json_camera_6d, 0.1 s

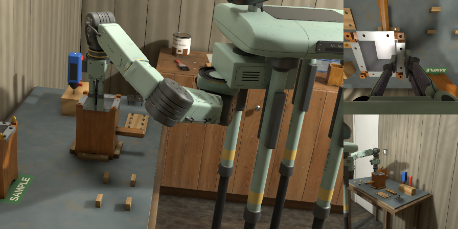R -227 -35 1587, -10 91 40, -4 39 -92, 18. Base. Camera 816, 10 -91 -39
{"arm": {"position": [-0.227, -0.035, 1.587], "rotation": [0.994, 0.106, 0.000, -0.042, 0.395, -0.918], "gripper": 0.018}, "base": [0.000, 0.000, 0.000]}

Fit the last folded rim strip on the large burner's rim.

{"arm": {"position": [-0.229, -0.030, 1.590], "rotation": [0.994, 0.106, 0.001, -0.041, 0.395, -0.918], "gripper": 0.013}, "base": [0.000, 0.000, 0.000]}
